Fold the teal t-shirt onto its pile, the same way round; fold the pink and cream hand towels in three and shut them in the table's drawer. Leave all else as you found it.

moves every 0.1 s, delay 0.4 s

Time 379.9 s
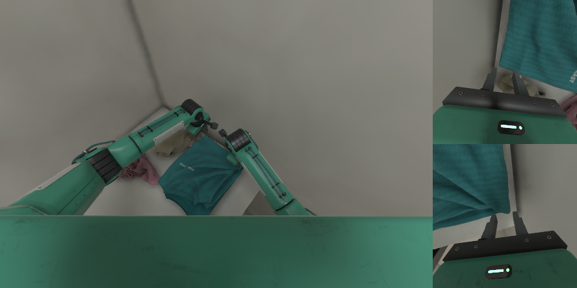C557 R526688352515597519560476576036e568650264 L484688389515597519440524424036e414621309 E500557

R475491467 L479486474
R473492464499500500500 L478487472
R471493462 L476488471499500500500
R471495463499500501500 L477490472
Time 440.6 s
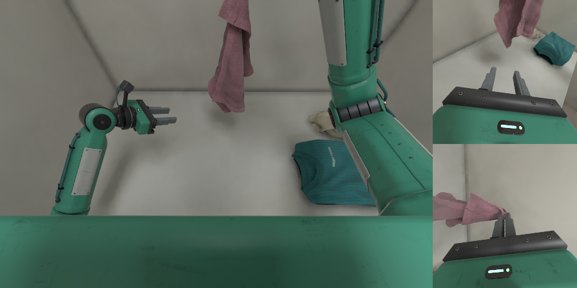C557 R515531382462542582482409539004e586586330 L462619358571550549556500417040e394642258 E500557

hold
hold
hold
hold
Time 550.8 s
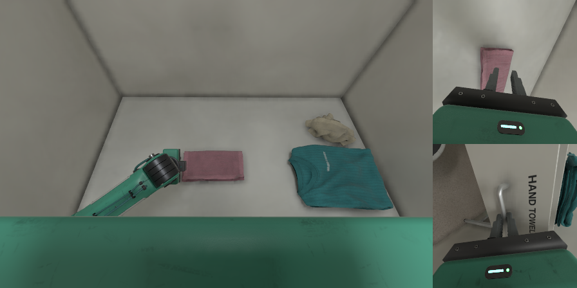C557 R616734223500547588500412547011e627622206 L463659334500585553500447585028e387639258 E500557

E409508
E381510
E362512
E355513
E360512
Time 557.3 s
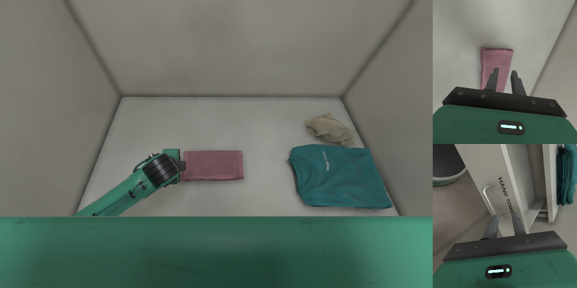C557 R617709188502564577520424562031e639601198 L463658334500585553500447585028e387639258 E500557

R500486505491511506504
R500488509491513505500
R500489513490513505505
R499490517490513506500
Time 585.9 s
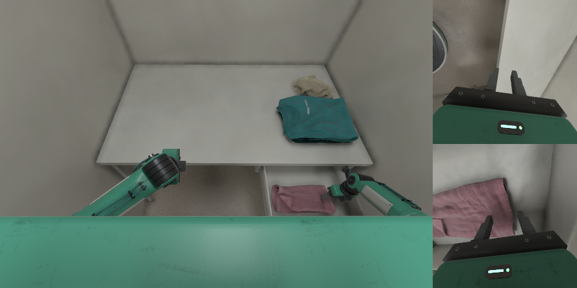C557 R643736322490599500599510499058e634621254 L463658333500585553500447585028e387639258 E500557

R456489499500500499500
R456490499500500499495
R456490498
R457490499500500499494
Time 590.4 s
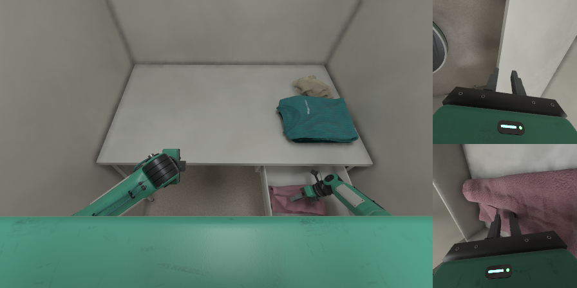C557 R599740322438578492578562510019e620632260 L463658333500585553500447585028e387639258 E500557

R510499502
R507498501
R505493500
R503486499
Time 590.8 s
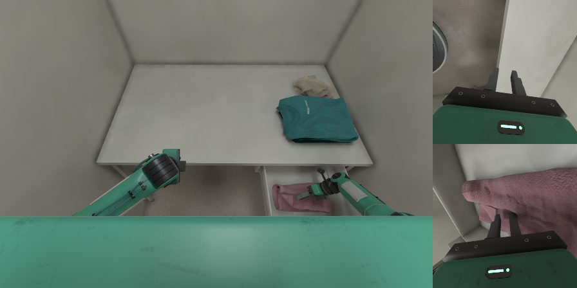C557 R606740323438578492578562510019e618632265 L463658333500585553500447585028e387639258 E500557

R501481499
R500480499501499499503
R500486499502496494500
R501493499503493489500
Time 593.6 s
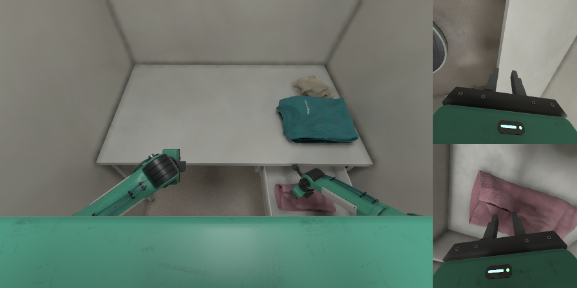C557 R601736326499600500585501553031e629625257 L463658333500585553500447585028e387639257 E500557

hold
hold
R500501499500500500497
hold
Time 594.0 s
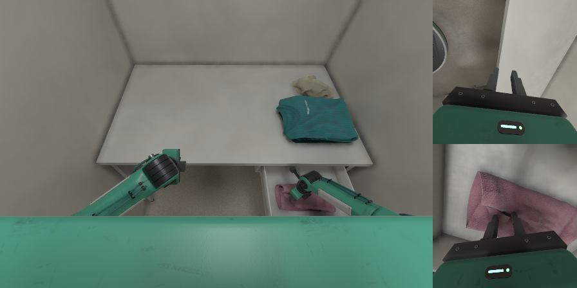C557 R600742326499600500583500555031e626627258 L463658333500585553500447585028e387639258 E500557

hold
hold
R500501498500500499493
R499501498
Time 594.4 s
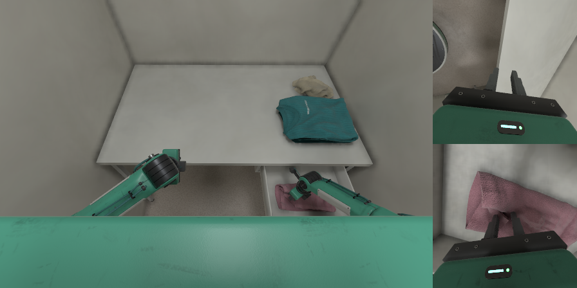C557 R600742326499600500583500556028e626628259 L463659333500585553500447585028e387639258 E500557

R498501497500501500494
R498500497
R497500497500500500494
R496501496
R497501496499500500497
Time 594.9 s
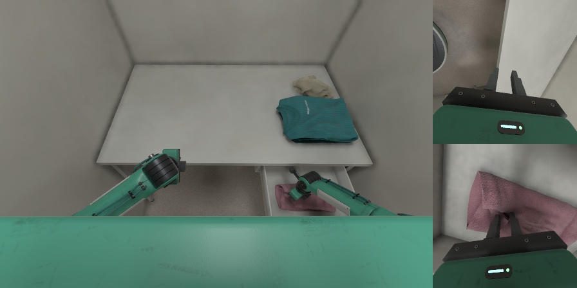C557 R600742326500600501583500555017e626628259 L463659333500585553500447585028e387639258 E500557

R497501497
R497500497500500500500
hold
hold
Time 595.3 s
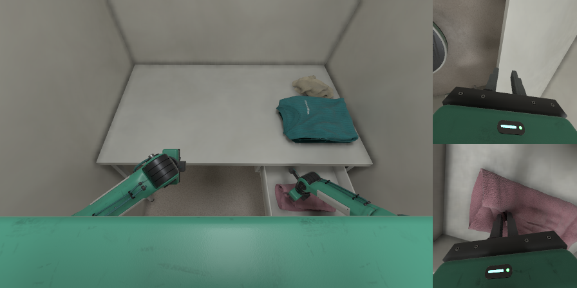C557 R599742325500600501583500555007e626628258 L463658333500585553500447585028e387639258 E500557

hold
hold
R499501498
hold
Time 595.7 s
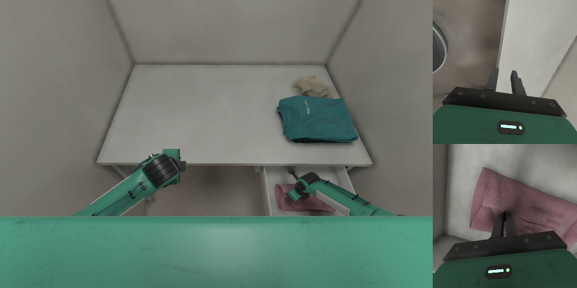C557 R598742325500600500583500555007e626628258 L463658333500585553500447585028e387639258 E500557

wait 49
R497492498500499499500
R495485497500498498500
R495483497500498498495
R494484498500498498500
R493488497500498498500
R493492496500497497500
R492496494499497496500
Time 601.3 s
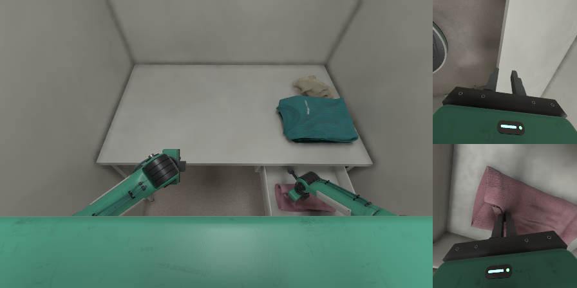C557 R597739324501600500582499557007e627627257 L463658333500585553500447585028e387639257 E500557

R490498493499496496500
R489500491500496496500
R489500490500496496500
R489501489500496495500
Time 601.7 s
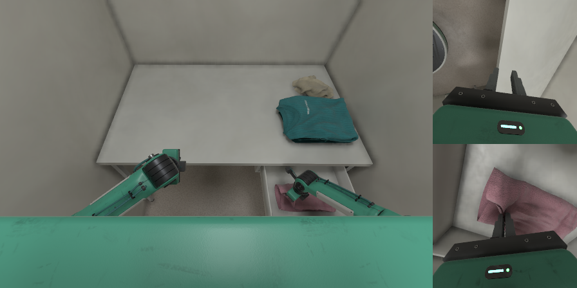C557 R594734323505600500580496559004e629626256 L463658333500585553500447585028e387639258 E500557

R489501490499496495500
R491503491499496496500
R493506492500496496500
R495509493500497496500
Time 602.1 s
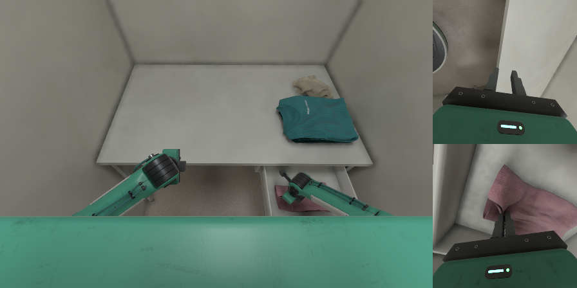C557 R590734319511599500577491564004e627627256 L463658333500585553500447585028e387639257 E500557

R495509494499497497500
R496506496
hold
hold
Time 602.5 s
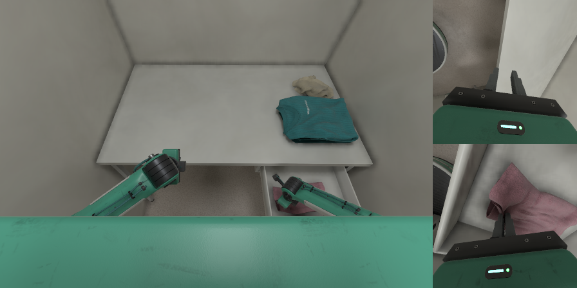C557 R586736316518598500572487568004e625629256 L463658333500585553500447585028e387639257 E500557

hold
R497499498
R494499497
R492499497
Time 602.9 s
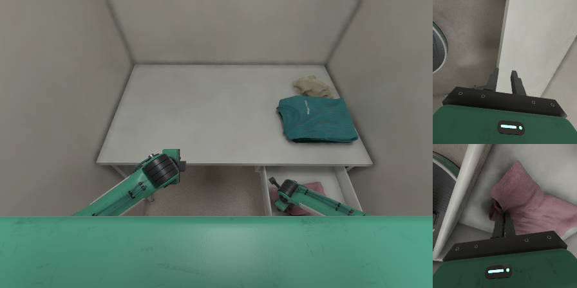C557 R585739314520598500570486570004e622631256 L463658333500585553500447585028e387639257 E500557

R492498497500500500510
R492498497500500500505
R492498497501500500508
R493498498
R493498498500499500508e498501504
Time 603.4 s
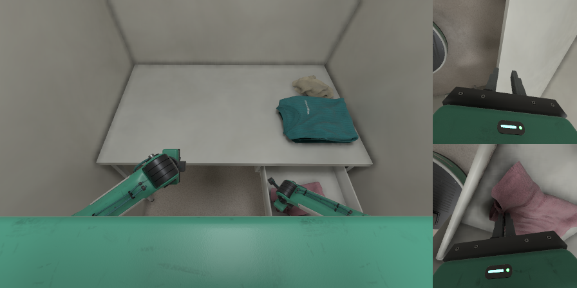C557 R583739314520598500570486570004e622632256 L463658333500585553500447585028e387639258 E500557

R494498499e499500505
R496497499500501500500
R498495500500504502500
R500491501501507503503
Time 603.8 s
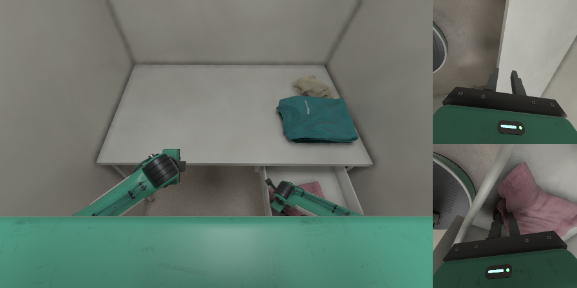C557 R580739313520598500570485570016e621633256 L463658333500585553500447585028e387639258 E500557

R501485502502508504500
R502479504501508505500
R504474506501509505500
R505470508501509504503
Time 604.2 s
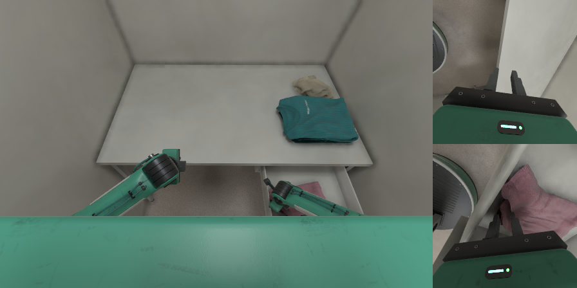C557 R578737313519598500571486569024e621632256 L463658333500585553500447585028e387639257 E500557

R506467509501509504500
R507466509501508505500
R505478505
hold
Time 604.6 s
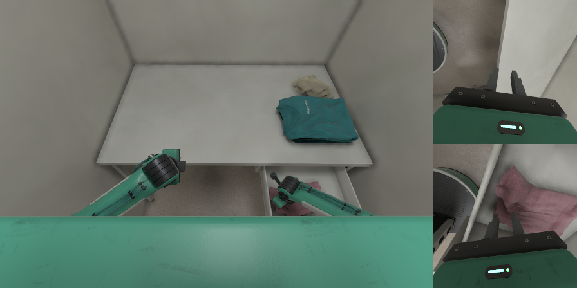C557 R579730315513599499579490560027e626629254 L463658333500585553500447585028e387639258 E500557

hold
R499499500
R499500499500499500505
R500507498500494501500
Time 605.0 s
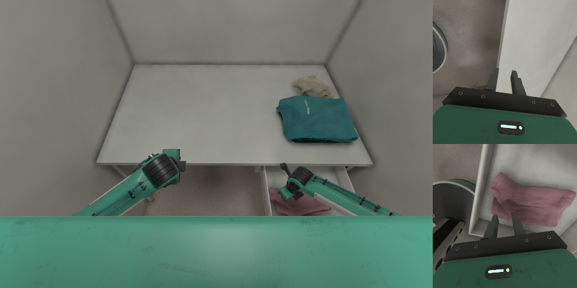C557 R582717318507600500587494550030e632623253 L463658333500585553500447585028e387639258 E500557

R501515498500488501504
R502517498500485502500
R501516499500484502504
R501516498500484502500
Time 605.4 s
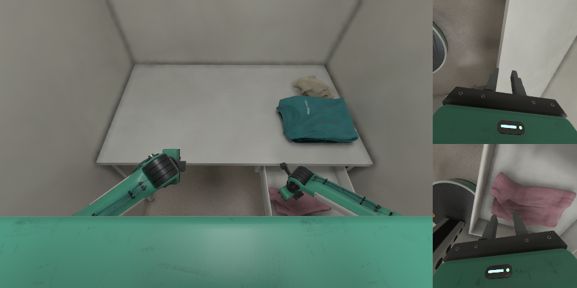C557 R582717318506600500586495551035e632623253 L463658333500585553500447585028e387639258 E500557

R500515498500484502505
R500515498500484502500
R500514499500484502504
R501514499499484501500
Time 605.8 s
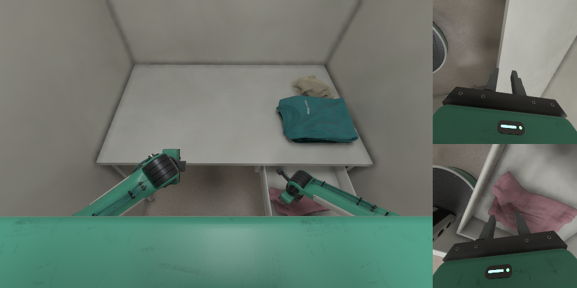C557 R582725318504600501572497569043e631624254 L463658333500585553500447585028e387639258 E500557

R500513499499485501500
R499514499500491501500
R500514499
R500514499
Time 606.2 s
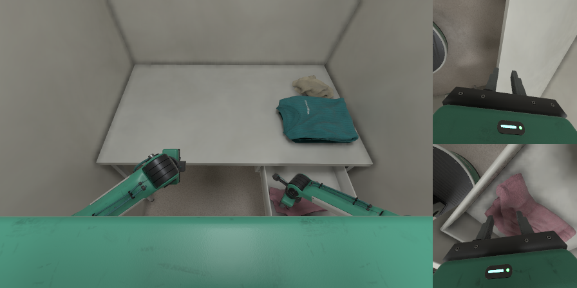C557 R582732318501600501553499585052e630624256 L463658333500585553500447585028e387639258 E500557

R500513499500500500500
R499510499
R499506500500500500507
R500503500
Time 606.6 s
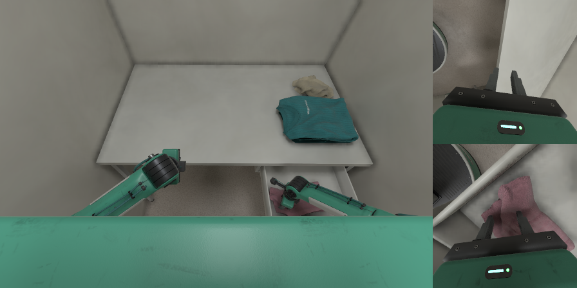C557 R583738317500600500543500590052e628626258 L463658333500585553500447585028e387639257 E500557

hold
hold
R500500499500500500508
hold
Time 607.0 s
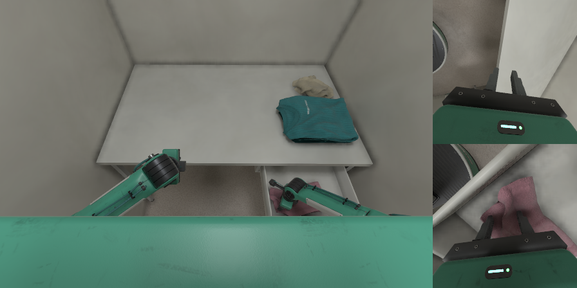C557 R582742318500600500543500590059e625628259 L463658333500585553500447585028e387639258 E500557

R501500500500500500507
R501500501
R501500502500501500507
hold
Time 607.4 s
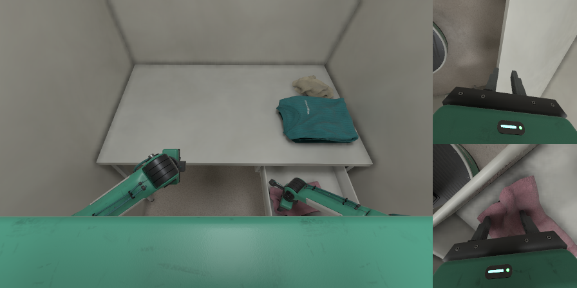C557 R582742318500600500543500590066e625628259 L463658333500585553500447585028e387639258 E500557

R502500502
R505500505500502500500
R508500509500505500500
R511500512500506500500
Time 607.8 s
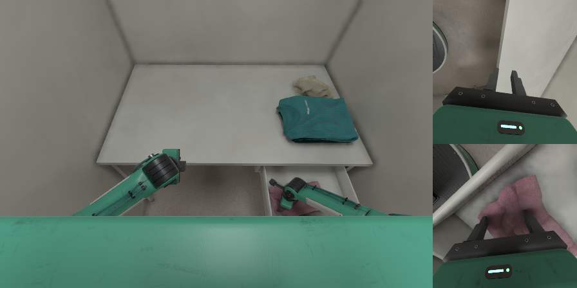C557 R583742318500600500543500590079e625628259 L463658333500585553500447585028e387639258 E500557

R513500513500507500500
R511500512499507500500
R508500509499506500500
R505496505500504500500
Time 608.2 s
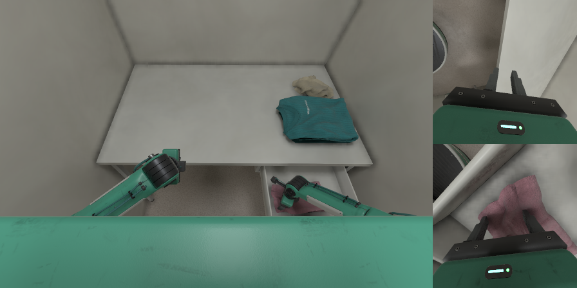C557 R585742321500600501547500588079e625628260 L463658333500585553500447585028e387639258 E500557

R502490501
R501482499
R500474499
R500467499
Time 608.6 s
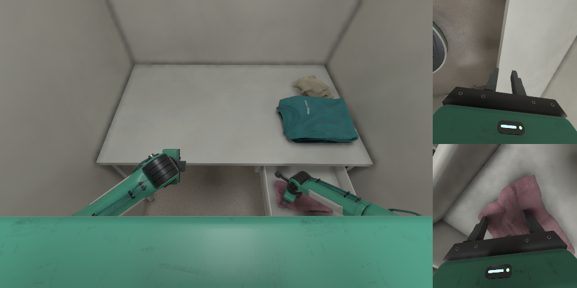C557 R589742326500600500554500584079e624628262 L463658333500585553500447585028e387639258 E500557

R499461499e519481500
R499456500
R500456500
R500472499
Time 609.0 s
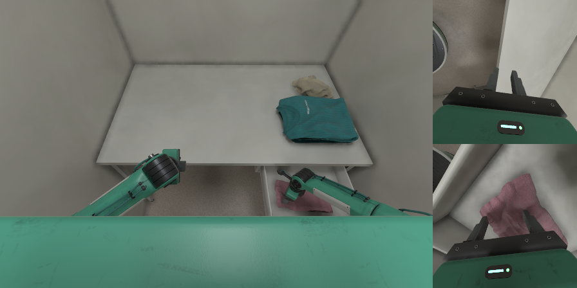C557 R590733326500600500555500583080e628625261 L463658333500585553500447585028e387639257 E500557

hold
hold
hold
R499499499
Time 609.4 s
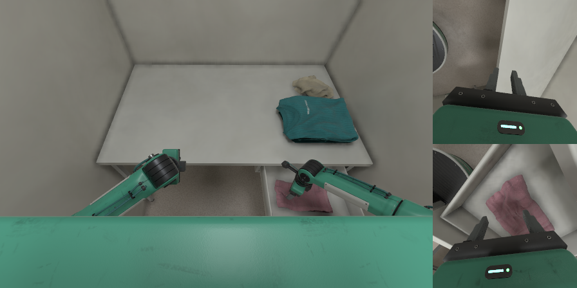C557 R590717326500600501555500583080e637616259 L463658333500585553500447585028e387639257 E500557

hold
R501489500501503500495
R502471501503508500500
R504458502504511501496
R506455503504512501500
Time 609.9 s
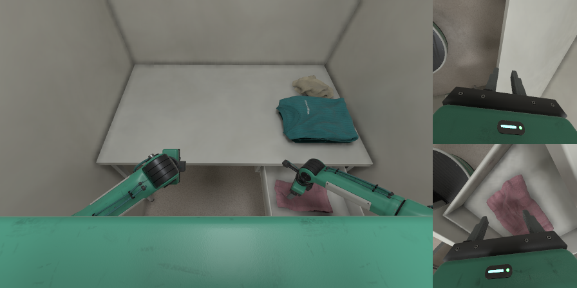C557 R590715326499600500555500583080e638615259 L463658333500585553500447585028e387639257 E500557

R507458505504513501495
R508461506505513501500
R509464507505512500495
R510468507504512500500
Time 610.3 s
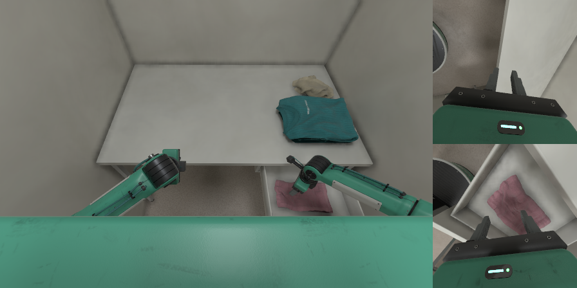C557 R590707326499600503562498579071e642610257 L463658333500585553500447585028e387639257 E500557

R511472508504512502497
R512474509505512503500
R514476512506511503497
R515477515506511503500
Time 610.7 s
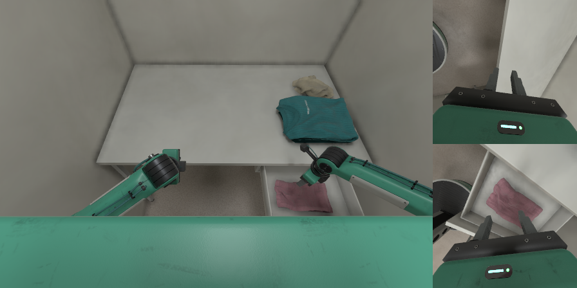C557 R594687329500599511577493564061e648601254 L463658333500585553500447585028e387639258 E500557

R517477518505511503497
R519478520505511503500
R522479524506511503497
R523480526506511503500
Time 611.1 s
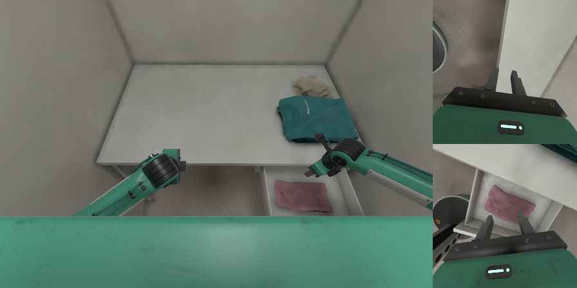C557 R599677333499598517586492550055e652593251 L463658333500585553500447585028e387639258 E500557

R525482528505511503500
R526483530505511503500
R527486531506511503495
R529487534506511503500
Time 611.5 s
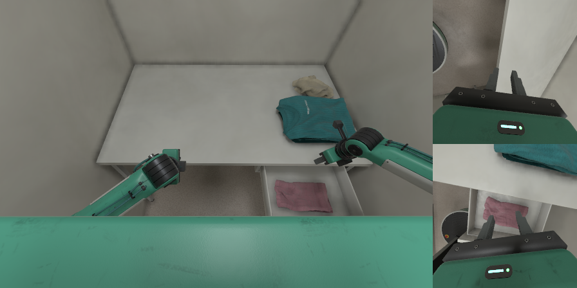C557 R609667343498596527594493532049e655588250 L463658333500585553500447585028e387639258 E500557

R531490535506511503497
R532491537506511503500
R525494528504508502500
R511497513502504501500
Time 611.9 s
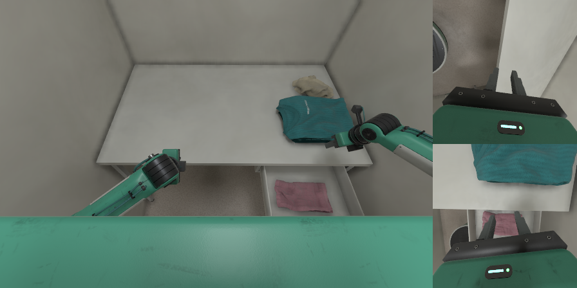C557 R619661354498594534598496518044e655587252 L463658333500585553500447585028e387639258 E500557

hold
hold
hold
hold
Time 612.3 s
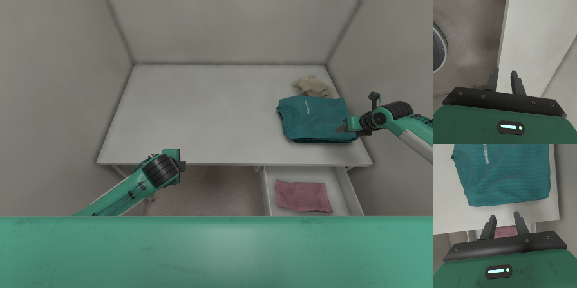C557 R634657371499591542600501500041e652591257 L463658333500585553500447585028e387639257 E500557

hold
B505500500
B513500500
B523500500
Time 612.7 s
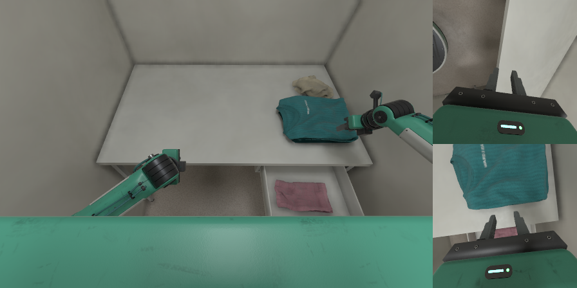C557 R635657372500591542600501499041e652592258 L463658333500585553500447585028e387639257 E500557

B532500501
B540500501
B546500501
B552500500
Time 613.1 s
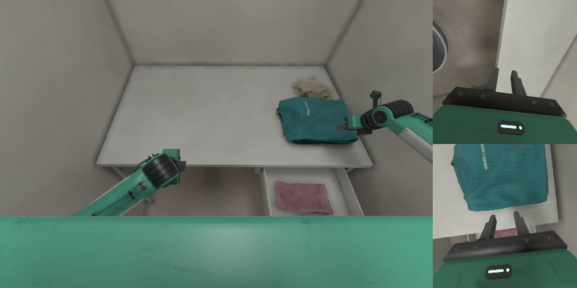C557 R635656372500591543600501499041e652592258 L463658334500585553500447585028e387639258 E500557

B556500501
B559500501
B560500501
B559500501
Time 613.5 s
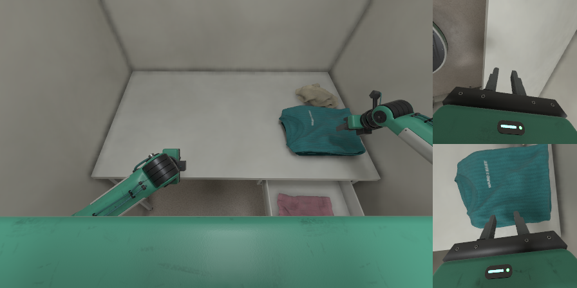C557 R635657372500591542600501499041e651592258 L463658334500585553500447585028e387639258 E500557

B557500501
B553500501
B548500501
B542500500
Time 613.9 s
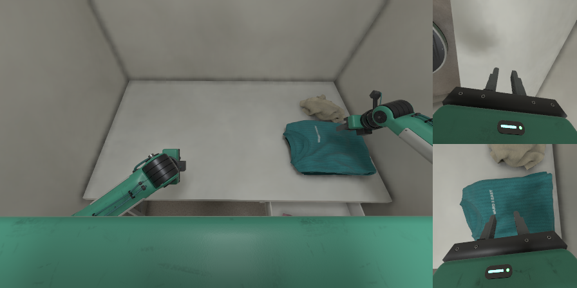C557 R634657372500591542600501499041e652592254 L463658333500585553500447585028e387639254 E500557

B535500500
B526500501
B518500501
hold
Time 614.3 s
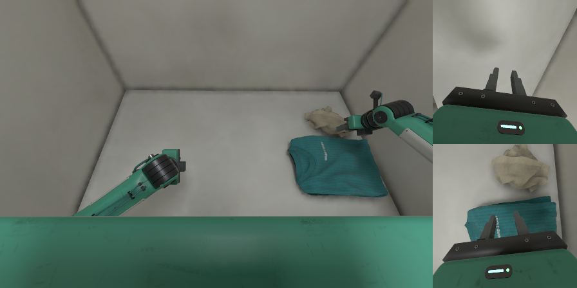C557 R635657371500591542600501499041e652591257 L463658332500585553500447585028e387639256 E500557

hold
hold
hold
hold
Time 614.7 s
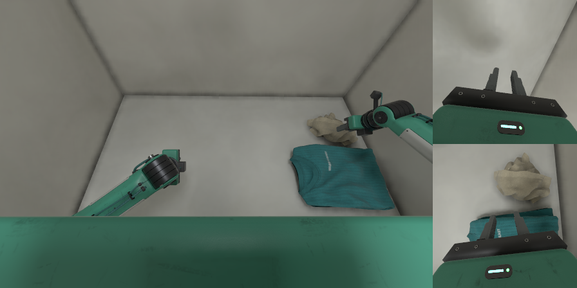C557 R635657371500591542600501499041e652591256 L463658332500585553500447585028e387639255 E500557

hold
hold
hold
hold
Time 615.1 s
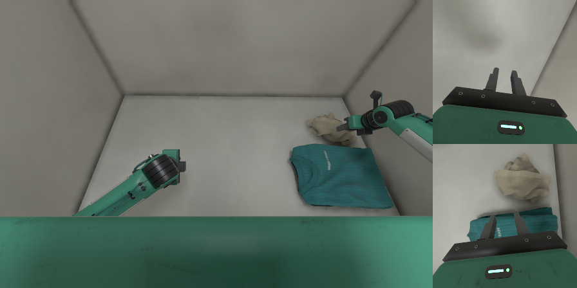C557 R635656372500591542600501499041e652592258 L463658333500585553500447585028e387639258 E500557

hold
R498505511499502501500
R497511523498504501497
R495514526498504501500
